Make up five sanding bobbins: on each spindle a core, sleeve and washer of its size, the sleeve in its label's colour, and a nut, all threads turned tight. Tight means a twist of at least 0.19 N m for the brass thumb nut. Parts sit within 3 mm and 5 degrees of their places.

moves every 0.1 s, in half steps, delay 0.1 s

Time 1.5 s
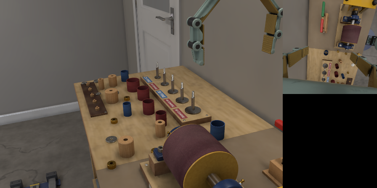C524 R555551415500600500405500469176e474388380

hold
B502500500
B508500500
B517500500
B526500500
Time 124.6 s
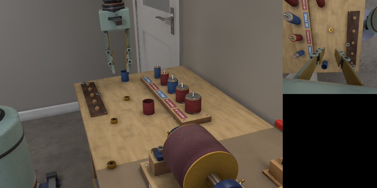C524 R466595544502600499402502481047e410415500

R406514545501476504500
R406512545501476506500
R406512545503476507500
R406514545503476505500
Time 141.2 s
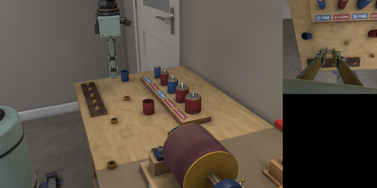C524 R470598540498600499515500401023e417417499

R597478544
R597480544
R595478545
R595480545
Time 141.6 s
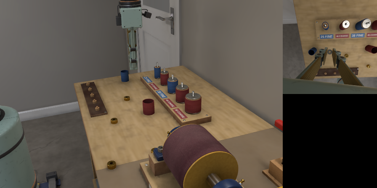C524 R491593550498600499515500401023e426423503

R593480543
R584488539
R567498532
R549506522
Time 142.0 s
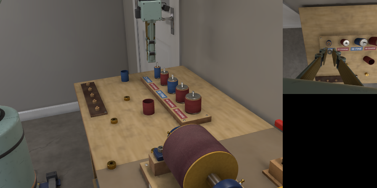C524 R508590558498600499515499401023e435430507

R530506514
R513504507
hold
hold
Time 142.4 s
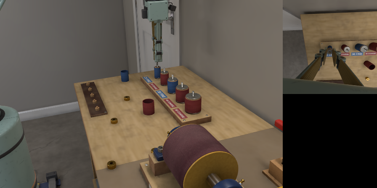C524 R512591560500600500515500401023e438431508

hold
hold
hold
R502502500
R502506500
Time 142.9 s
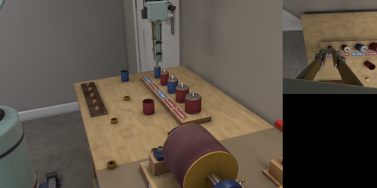C524 R512591560500600500515500401023e438431508

R500510500
R498512500
R500510500
R500510500
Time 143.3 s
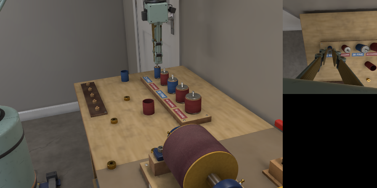C524 R512593560500600500515500401023e439432509

R500510500
R500510500
R500508500
R500510500
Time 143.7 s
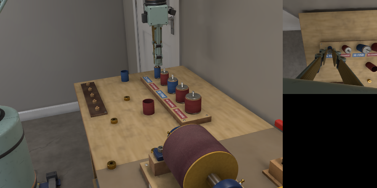C524 R512595560500600500515500401023e439433510

R500510500
R500510500
R500508500
hold
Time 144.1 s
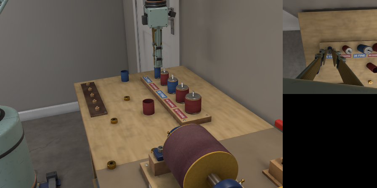C524 R512597560500600500515500401023e440434510

hold
R500500500500500500518
hold
hold
hold
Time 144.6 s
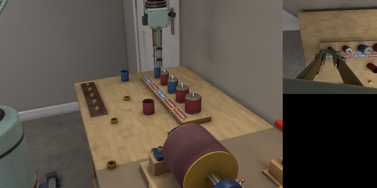C524 R512597560500600500515500401035e440434510

hold
hold
R500498500
R500480500
R497462493
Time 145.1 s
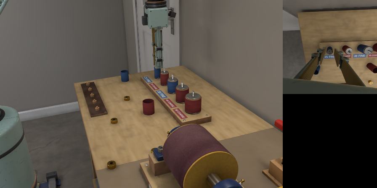C524 R512596560500600500515500401041e440433510

R490456467500502500500
R486466438500504500500
R478484414500510500500
R474498403500516500500
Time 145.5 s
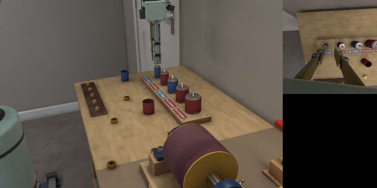C524 R509589548500600501511500401041e434426501

R474506397498518502500
R474508397498520502500
R475510397498522502500
R474508397496522501500
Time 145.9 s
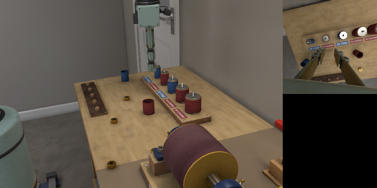C524 R504591526501600502495502400041e430420489

R474508397496520501500
R473508399496520501500
R474508397496522501500
R473510399496522501500
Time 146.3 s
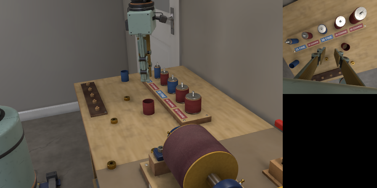C524 R498592503501600502479502402041e427416477

R475510397496520501500
R474508397495520503500
R474508397496522501500
R474508397496522501500
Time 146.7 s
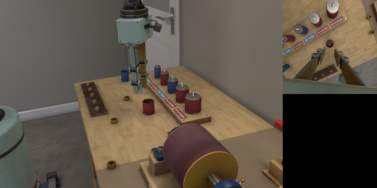C524 R493594481501600502464502407041e425414466

R474508397496520501500
R475510397495520503500
R474510397494520501500
R475510397494522501500
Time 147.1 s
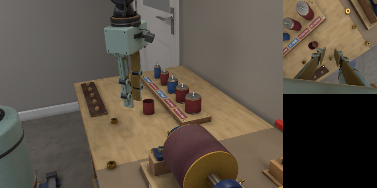C524 R487596458501600502450502414041e423412454

R474508397494522501500
R475510397495520503500
R474508397495520503500
R475508397494520501500
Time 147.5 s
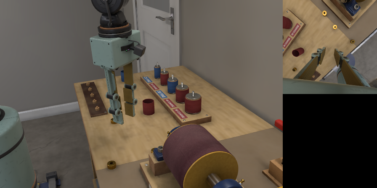C524 R482598436500600503437502423041e422412442

R474508397494520501500
R475510399493516503500
R479508412493510503500
R483506431
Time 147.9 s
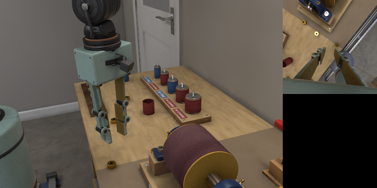C524 R477600414501600502428502431041e421413431

R488504457494502501500
R494504476
hold
hold
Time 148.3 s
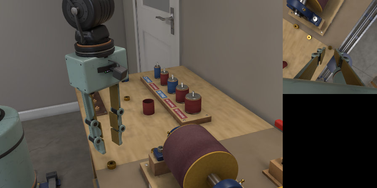C524 R475600408501600501427501431041e420413428

hold
hold
hold
R500516498
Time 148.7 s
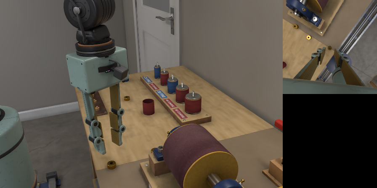C524 R475600408500600500427500431041e420413429

R500534498
R500548500
R500552500500500500500
R502548500
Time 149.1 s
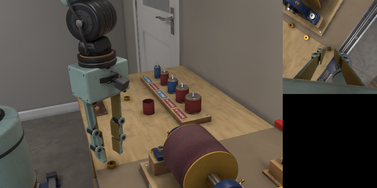C524 R475610408500600500427500431041e429418425

R500538500
R500522500
R500512500
hold
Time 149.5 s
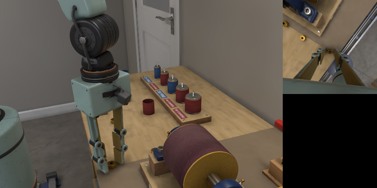C524 R475616408500600500427500431041e435421423

hold
R500500500
hold
R500500500500500500475
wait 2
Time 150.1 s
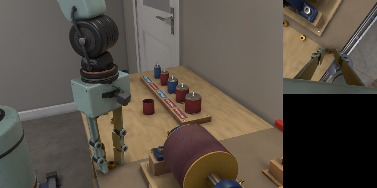C524 R475616408500600500427500431041e435421423

hold
hold
hold
R500498500
R500480500
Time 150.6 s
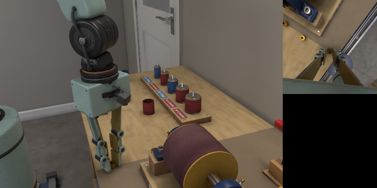C524 R475616408500600500427500431024e435421423

R502460502500500500490
R512442513
R528438526500498500500
R548450548502492502500
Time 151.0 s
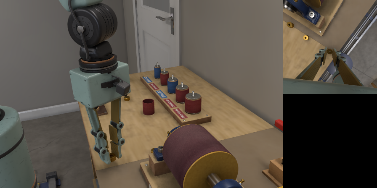C524 R477606410501600499427500431024e426415429

R564468566502488502500
R575482574502486500500
R575484576502486498500
R577486576505486497500
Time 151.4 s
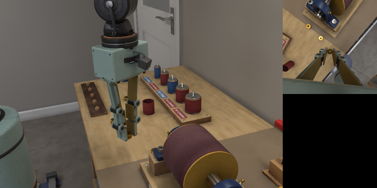C524 R490599424499600498434498425024e429416439

R575484576505486497500
R575484574505484497500
R575486574505484497500
R577486576505486497500
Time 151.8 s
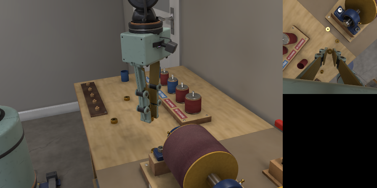C524 R506595440499600498443498418024e435418448

R577484576505486497500
R575484576503486496500
R575486576503484496500
R575486576502484498500
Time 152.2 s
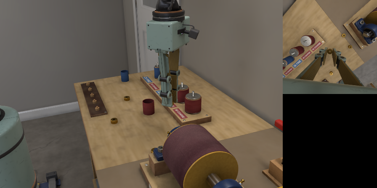C524 R522592457499600498451498413024e442422456

R573490572504488499500
R563496563505492497500
R550500549503494496500
R532504533
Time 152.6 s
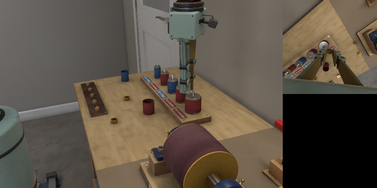C524 R536589472499600499459498409024e450428463

R517506516
R505504505
hold
hold
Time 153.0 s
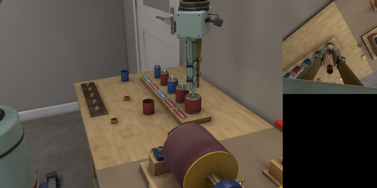C524 R540590475500600500460500409024e451429464

hold
hold
R502502500
R502506500
R500510502
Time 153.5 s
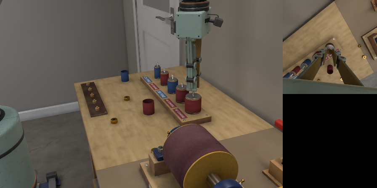C524 R540591475500600500460500409024e451429464

R500510502
R500510500
R500510500
R500510500
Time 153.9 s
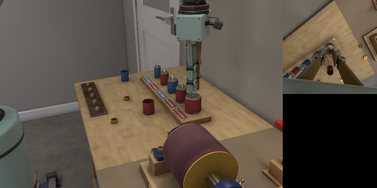C524 R540593475500600500460500409024e453430464

R500508500
R500510500
R500510500
R500508500
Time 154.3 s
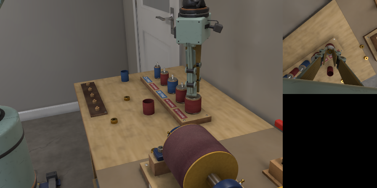C524 R540595475500600500460500409024e453431464

R500500500
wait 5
R500502500
R500502500500504500500
R500504500500520500500
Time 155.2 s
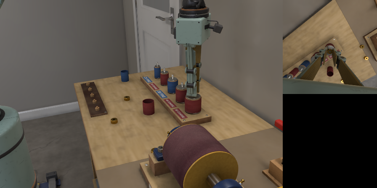C524 R540595475500600500459500409024e453431464

R500504500500538500500
R500504500500558500500
R500504500500572500500
R500504500500578500500
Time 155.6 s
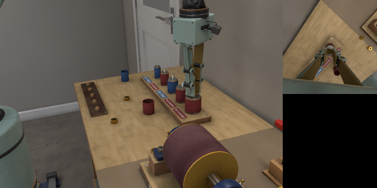C524 R540595475500600500426500433024e453431464

R500504500500582500500
R500504500500584500500
R500504500500582500500
R500504500500582500500
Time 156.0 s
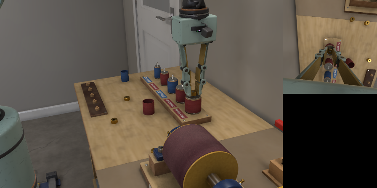C524 R540595475500600500401500489024e453431464

R500504500500584500500
R500504500500582500500
R500504500500580500500
R500504500500580500500
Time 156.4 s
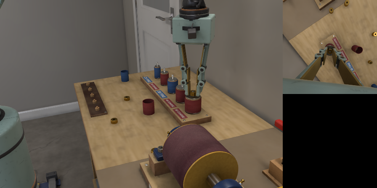C524 R540595475500600500413500549024e453431464

R500504500500582500500
R500504500500582500500
R500504500500580500500
R500504500500578500500
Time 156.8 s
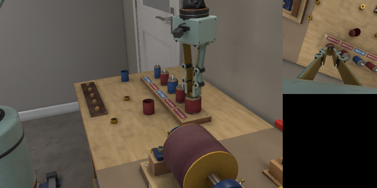C524 R540595475500600500457500590024e454431464

R500504500500578500500
R500504500500580500500
R500502500500580500500
R500502500500578500500
